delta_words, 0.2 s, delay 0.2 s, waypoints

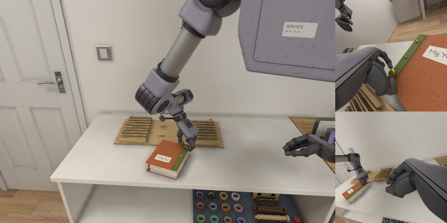R 419 496 639, -81 53 25, 16 -20 97, 4, tips 15 37 125, 21 57 125, 5 57 125, -12 57 122, -30 58 110. L 78 635 848, -1 100 0, -69 -1 72, 15, tips 15 -24 108, 23 -65 110, 5 -44 64, -12 -42 57, -28 -40 51. Base. Camera 690, -1 46 89, 100 2 0

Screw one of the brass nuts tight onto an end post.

R left 1 close 1t500500500i500500500m500499500r499501500l500500500 L left 1 up 1 away 1 ccw 26 tipright 1 open 6t501503500i501495499m500502508r500502507l500501503 B500500500
